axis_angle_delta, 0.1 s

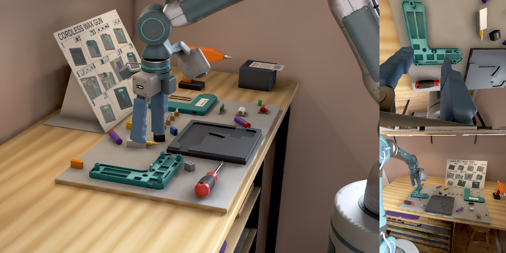R 588 41 117, -1 -10 -99, -31 -95 10, 61. Base. Camera 201 1349 628, 22 -91 -35, -97 -25 5

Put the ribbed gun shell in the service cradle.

position: 3.0 3.4 -3.1; rotation: -0.02 0.04 1.00 11.5
base: 0.0 0.0 0.0
